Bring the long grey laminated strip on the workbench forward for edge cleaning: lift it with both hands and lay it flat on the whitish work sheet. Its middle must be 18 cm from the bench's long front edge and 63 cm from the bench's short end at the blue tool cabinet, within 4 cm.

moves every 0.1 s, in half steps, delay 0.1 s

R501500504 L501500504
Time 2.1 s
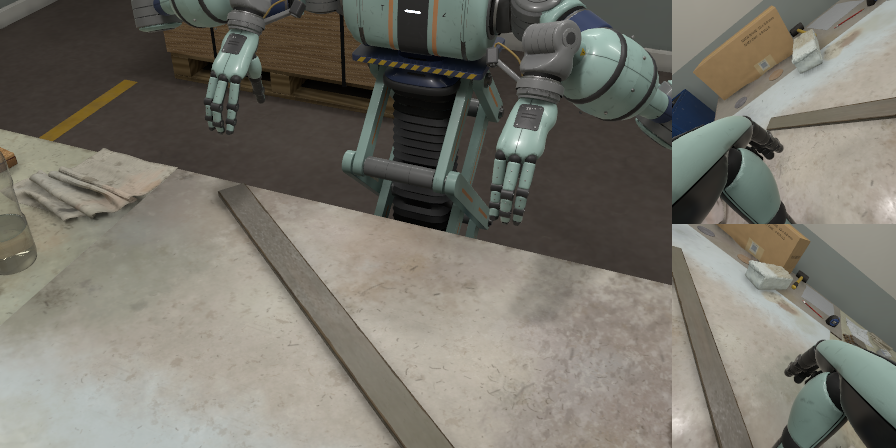C537 R454660544499600500457500410096t515488623i521606624m504606625r487607622e408637621 L559661477501600500542500591096t515512623i521394624m504394625r487393622e635656525

R503502497500502500500t500503501i500497501m500496500r500496500 L496508499500502500500
R507510489500508500500t500507501i500493501m500493500r500493500 L487522494500506500500
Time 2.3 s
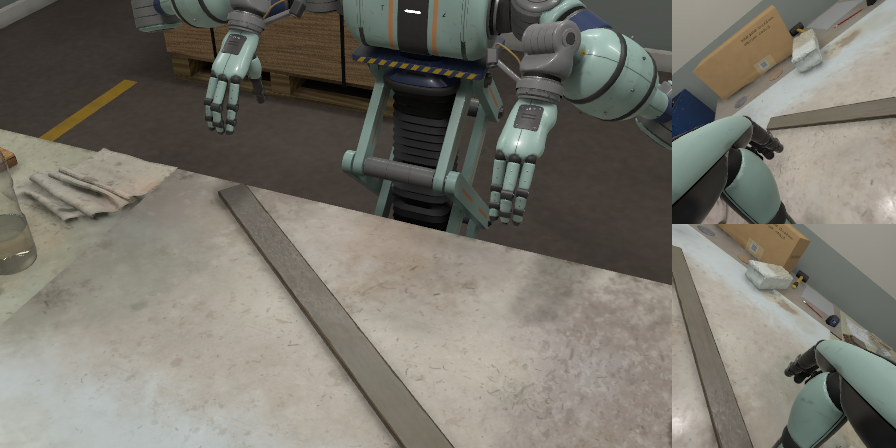C537 R454660544499600500456500410096t515488623i521605624m504606625r487606622e408637621 L558661476501600500542500591096t515512623i521394624m504394625r487393622e635657525

R511522477500514500500t500510501i500490501m500490500r500490500 L475542484500510500500
R516532467500518500500t500506500i500494500m500490500r500490500 L463558473501514502500
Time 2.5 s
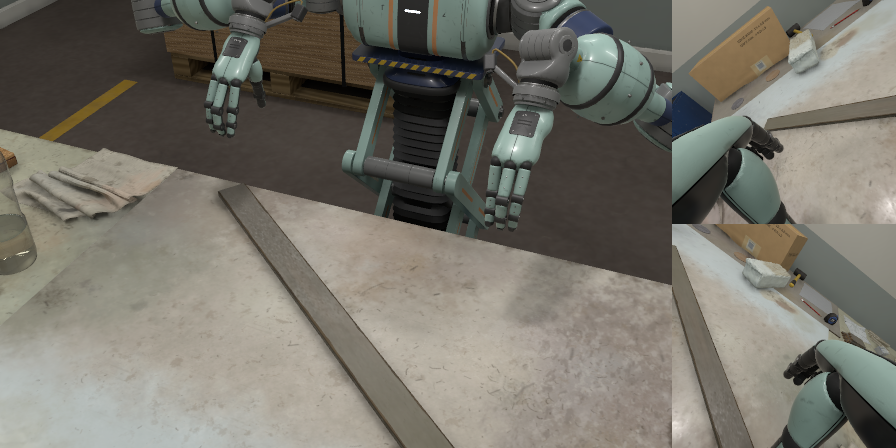C537 R454662542500600500452500412090t515495624i521598626m504600625r488600622e409638617 L556665475501600500545500589096t515512623i521394624m504394625r487393622e633658525

R516538462500522500500t500505500i500496500m500495500r500495500 L452566466501518502500
R517540460500524500500t500502500i500499500m500499500r500497500 L443564461498520501500
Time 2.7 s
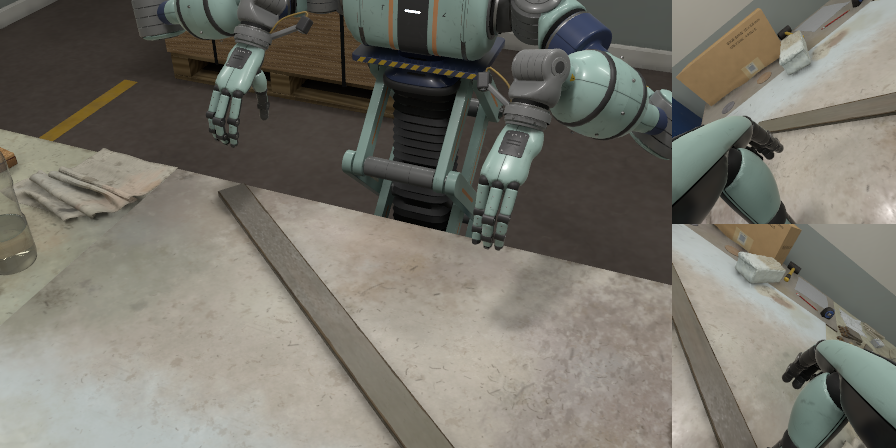C537 R456666537500600501445500416083t515497624i521596625m504594625r488594622e411640612 L551672471501600500551499586096t515512623i521394624m504394625r487393622e630662525

R517544460498524501500t500511501i500494501m500498500r500499500 L438560457498520501500
R517546460498524501500t500502500i500499500 L435554455498520501500
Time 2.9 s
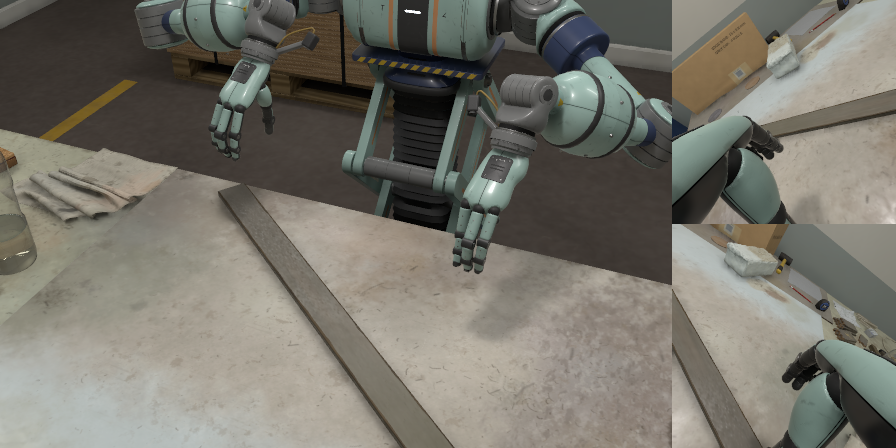C537 R458672532499600500437500423076t515503625i521593626m504594625r488594622e414642607 L542681465501600500559500581096t515512623i521394624m504394625r487393622e625665523

R518548462500524500500t500504500i500499500m500499500 L430550453499520503500
R516548462500526500500t500497499i500500499m500499500 L429544451499520503500
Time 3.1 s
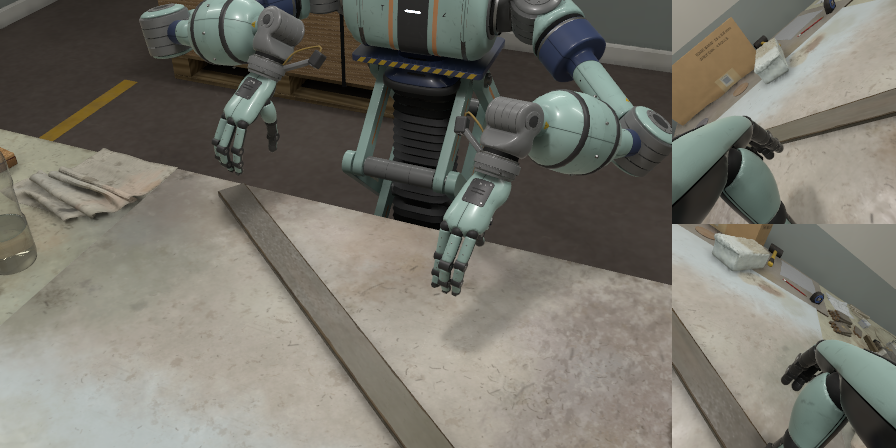C537 R459676528500600501432500427075t515503625i521593626m504593625r488594622e417645602 L537685462501600500563500578096t515512623i521394624m504394625r487393622e618667521

R515550465498526501500t500498500e533514456 L426540448498520501500
R514552469498524501500e534502458 L424534449498520501500
